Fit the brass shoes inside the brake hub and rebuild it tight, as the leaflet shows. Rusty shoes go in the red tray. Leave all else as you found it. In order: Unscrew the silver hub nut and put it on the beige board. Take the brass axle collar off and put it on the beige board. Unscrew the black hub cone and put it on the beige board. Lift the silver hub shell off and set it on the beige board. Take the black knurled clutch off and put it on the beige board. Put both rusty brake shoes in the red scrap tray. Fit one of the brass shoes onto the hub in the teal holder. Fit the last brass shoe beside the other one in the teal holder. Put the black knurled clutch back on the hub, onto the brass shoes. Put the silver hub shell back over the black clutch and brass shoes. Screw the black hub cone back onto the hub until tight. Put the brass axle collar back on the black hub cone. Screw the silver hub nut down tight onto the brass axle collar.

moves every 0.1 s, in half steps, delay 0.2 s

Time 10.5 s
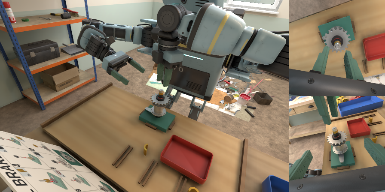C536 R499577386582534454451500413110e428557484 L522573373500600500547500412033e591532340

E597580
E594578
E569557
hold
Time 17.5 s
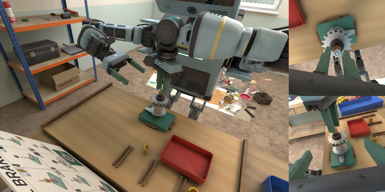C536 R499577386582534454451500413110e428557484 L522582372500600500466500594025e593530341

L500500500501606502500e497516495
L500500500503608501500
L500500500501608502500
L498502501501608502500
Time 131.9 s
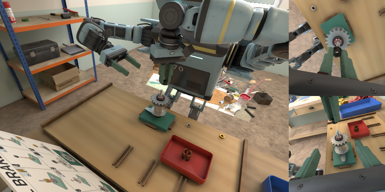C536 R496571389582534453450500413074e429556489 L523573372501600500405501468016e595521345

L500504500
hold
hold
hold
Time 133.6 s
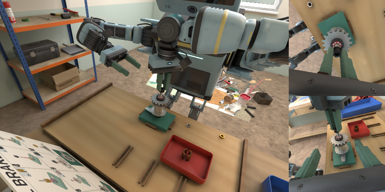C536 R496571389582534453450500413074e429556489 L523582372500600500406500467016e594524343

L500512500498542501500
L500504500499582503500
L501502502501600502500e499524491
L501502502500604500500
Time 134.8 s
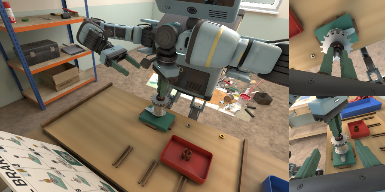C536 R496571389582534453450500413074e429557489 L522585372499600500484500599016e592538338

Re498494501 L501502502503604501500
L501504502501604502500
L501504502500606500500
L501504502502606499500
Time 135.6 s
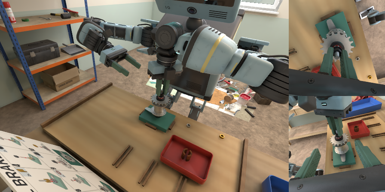C536 R496571389582534453450500413074e429556489 L522586372499600500598501519016e590546337

L501504502502606499500
L501504502500606500500e497508499
L501504502500604500500e502502499
L501504502502604499500e503492501
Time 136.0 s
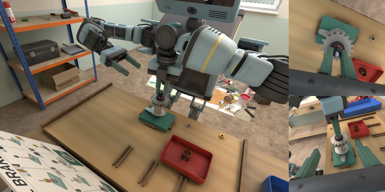C536 R496571389582534453450500413074e429556489 L522586372499600500583501444016e590546337

L500504500502604499500
L500504500501598502500e499510498
L501504502501562502500
L501504502502524499500
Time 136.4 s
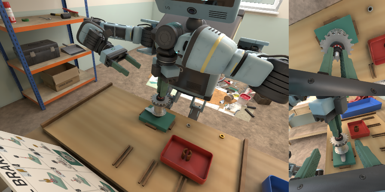C536 R496571389582534453450500413074e429556489 L522586372500600500521500402016e590546337

hold
hold
L500504500500500500512
hold
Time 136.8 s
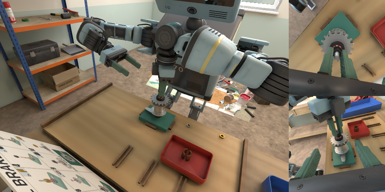C536 R496571389582534453450500413074e429556489 L522586372499600500502500400016e590546337

hold
hold
L500498500500492500500
L500498500500454500500
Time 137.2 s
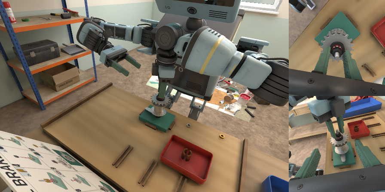C536 R496571389582534453450500413074e429556489 L522586372499600500502500400028e590547337

L500500500500414500500
L500500500502396499500e507476503
L500500500502392499500
L500498500499392498500
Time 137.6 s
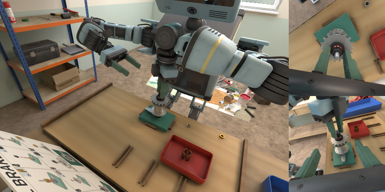C536 R496571389582534453450500413074e429556489 L522586372499600500544500410028e590544337

L500500500499392498500
L500500500500392500500
L502500499500392500500e509476504
L502500499500392500500
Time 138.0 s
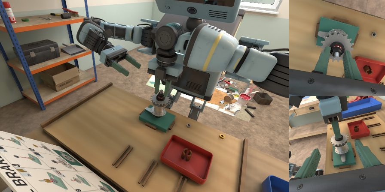C536 R496571389582534453450500413074e429556489 L522586372500600500595500469028e591540338

L500498500499392498500
L500500500499392498500
L500500500500392500500e505472508
L500500500500392500500
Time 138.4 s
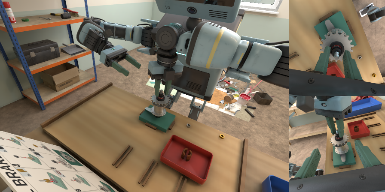C536 R496571389582534453450500413074e429556489 L523586372500600500588500547028e592535339

L500498500500392500500
L500500500500392500500
L500500500500392500500
L500500500499392498500e506468513
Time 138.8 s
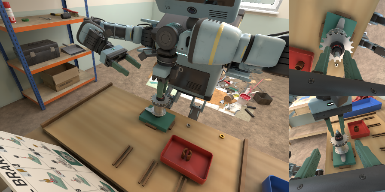C536 R496571389582534453450500413074e429556489 L523586372499600500527500596028e593530341

L500500500501392497500
L500498500500392500500
L500498500500392500500
L500500500499392498500e503466520
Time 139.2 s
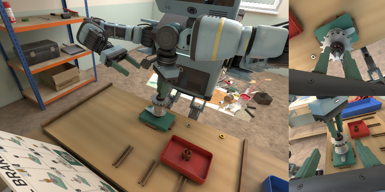C536 R496571389582534453450500413074e429556489 L523586372500600500449499586028e594524343

L500500500499392498500
L500498500500392500500
L502500499500392500500
L502500499501392497500e500464526
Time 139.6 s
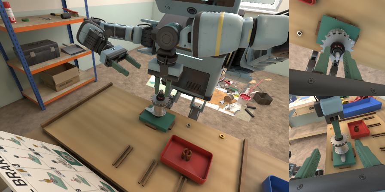C536 R496571389582534453450500413074e429556489 L523586372499600500403499523028e595517347

L500500500501400497500
L497498499500438500500
L500500500500478500500
L500500500500496500500
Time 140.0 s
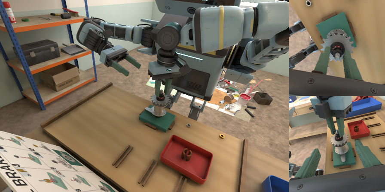C536 R496571389582534453450500413074e429556489 L523586372500600500413500451028e595511352

hold
hold
L500500500500502500472
hold
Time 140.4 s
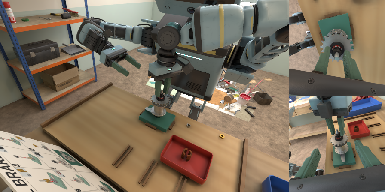C536 R496571389582534453450500413074e429556489 L523586372500600500415500447028e595510352

L500500500500500500500
hold
hold
hold
hold
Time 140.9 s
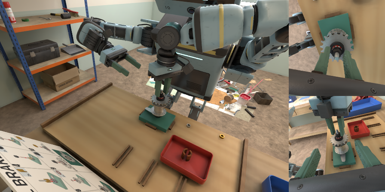C536 R496571389582534453450500413074e429556489 L523586372500600500415500447022e595510352

hold
L500500500500508500500
L501500502500546500500e503546463
L500500500500584500500e501572448
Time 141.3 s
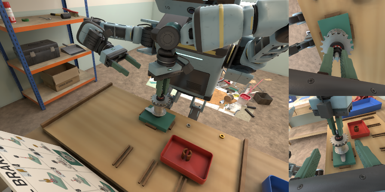C536 R496571389582534453450500413074e429556489 L523586372500600500414500449016e595511352

L500500500501604502500
L501500502501608502500
L501500502501608502500
L503500501503608501500
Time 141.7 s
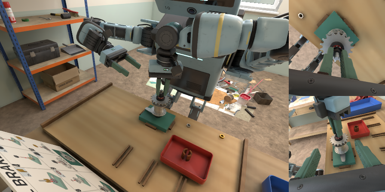C536 R496571389582534453450500413074e429556489 L522586372500600500401500517016e594523344

L503500501501608502500e497526488
L503500501500608500500
L503500501500608500500
L503500501500608500500
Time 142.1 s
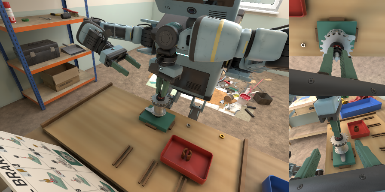C536 R496571389582534453450500413074e429556489 L522586372499600500444500583016e593529341

L503500501500610500500e499516494
L503500501500610500500e501506497
L503500501502608499500
L503500498502608499500
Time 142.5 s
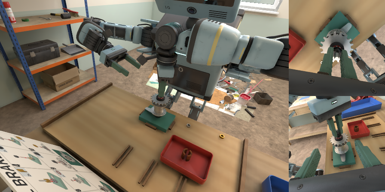C536 R496571389582534453450500413074e429556489 L522586372499600500521501598016e592533340

L503500498500608500500e500520493
L503500498500608500500
L502500499500608500500
L502500499500608500500
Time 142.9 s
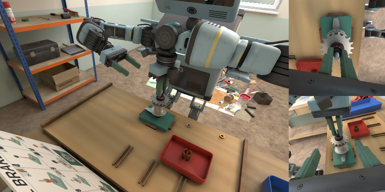C536 R496571389582534453450500413074e429556489 L522586373500600500585501553016e592538338

L502500499502608499500e495520496
L501500497502608499500
L501500497501608502500
L499500498501608502500e498518497
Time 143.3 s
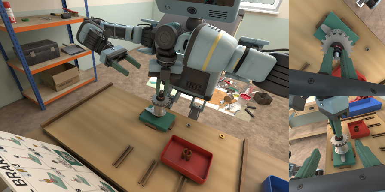C536 R496571389582534453450500413074e429556489 L522586373500600500597500475016e590543337

L499500498500608500500
L499500498500608500500
L499500498501608502500e504494500
L499500498501600502500e506484501
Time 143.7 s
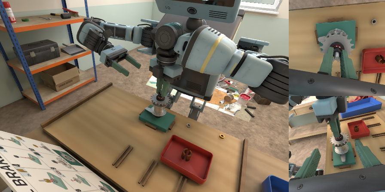C536 R496571389582534453450500413074e429556489 L523586372500600500549500413016e589547337

L498500501500562500500
L498498501500524500500
hold
hold
